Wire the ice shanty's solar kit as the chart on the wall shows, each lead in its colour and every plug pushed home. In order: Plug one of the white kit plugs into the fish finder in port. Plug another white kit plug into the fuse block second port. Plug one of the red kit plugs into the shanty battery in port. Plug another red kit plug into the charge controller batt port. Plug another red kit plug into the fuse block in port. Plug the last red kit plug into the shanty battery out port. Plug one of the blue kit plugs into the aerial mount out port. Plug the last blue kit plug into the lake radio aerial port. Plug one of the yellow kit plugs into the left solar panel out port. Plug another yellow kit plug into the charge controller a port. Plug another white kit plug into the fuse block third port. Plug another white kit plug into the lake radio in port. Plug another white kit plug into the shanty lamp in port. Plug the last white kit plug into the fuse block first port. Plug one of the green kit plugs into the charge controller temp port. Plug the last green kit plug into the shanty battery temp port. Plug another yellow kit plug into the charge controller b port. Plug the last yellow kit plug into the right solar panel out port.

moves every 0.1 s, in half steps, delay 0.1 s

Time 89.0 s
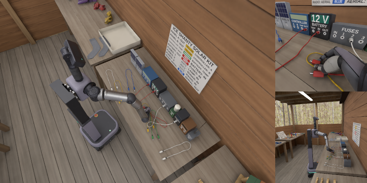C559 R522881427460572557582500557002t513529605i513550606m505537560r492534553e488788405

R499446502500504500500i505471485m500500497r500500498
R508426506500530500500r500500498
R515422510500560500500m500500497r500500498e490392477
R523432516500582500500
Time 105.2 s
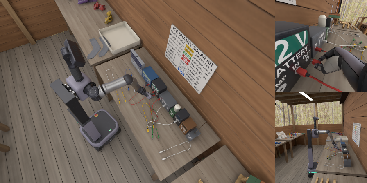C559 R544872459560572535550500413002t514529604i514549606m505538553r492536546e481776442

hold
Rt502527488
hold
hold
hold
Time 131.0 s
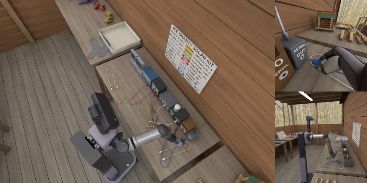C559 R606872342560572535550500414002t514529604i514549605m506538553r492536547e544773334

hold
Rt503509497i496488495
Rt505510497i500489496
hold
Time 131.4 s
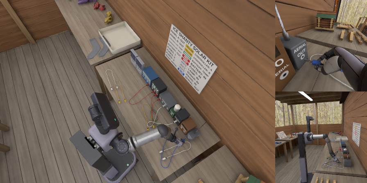C559 R606872342560572535550500414003t512528604i514549605m506538553r492536547e544773334

hold
hold
hold
hold
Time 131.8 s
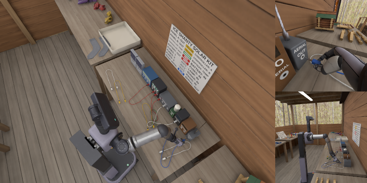C559 R606872342560572535550500414003t515528604i514549605m506538553r492536547e544773334

R503496499497498505500
R507496499495498509500
R511496501
R510498503
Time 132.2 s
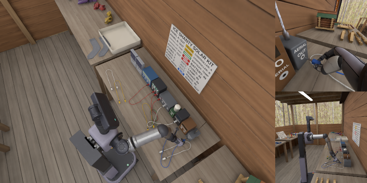C559 R606872342558574534551500414003t515528604i514549605m506538553r492536547e544773334

R511498506
R510498507
R511496508
R511496508
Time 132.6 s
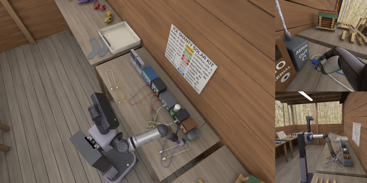C559 R608872343557575534551500414003t515528604i514549605m506538553r492536547e544773334

R508498506
R504498505
hold
hold
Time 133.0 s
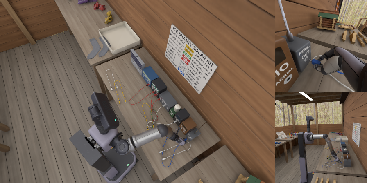C559 R610872344557575534551500414003t515528604i514549605m506538553r492536547e544774335

hold
R504498505
R512498511
R518498514
R521498516
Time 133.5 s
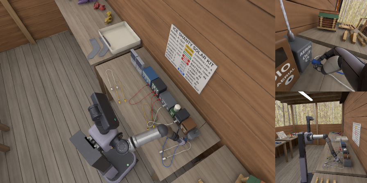C559 R611872344557575534551500414003t514528604i514549605m506538553r492536547e544774335

R521496516t502513496i501487495
R519498515t502516494i502484493
R518496516t504519493i503481492
R518498518t505521491i504479490
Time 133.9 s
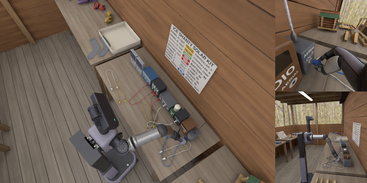C559 R614872346557575534551500414003t512528604i514549605m506538553r492536547e544776336

R519498519t506524490i505477489
R518498518t506525489i505476488
R515498515t506524489
R511498513
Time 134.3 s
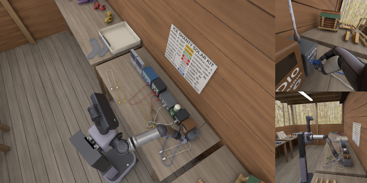C559 R615872347557575534551500414002t512529603i513549605m506538553r492536547e544777336

R511498510
hold
hold
hold
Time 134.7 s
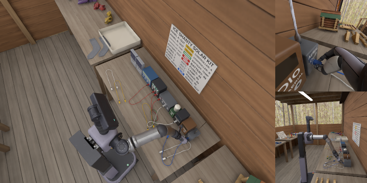C559 R616872347557575534551500414002t512529603i513550605m506538553r492536547e544778336

R503498506
R499498502
R496498500
R493498496t505518493i503481492
Rt501506498i501493498
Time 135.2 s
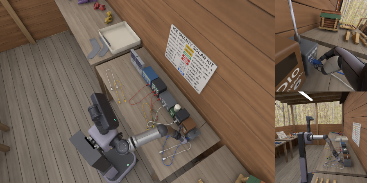C559 R615872347557575534551500414002t513529603i513550605m506538553r492536547e544777336

Rt498499500i498501500
Rt497498500i495502500
Rt498497500i498503500
Rt499497500i499503500
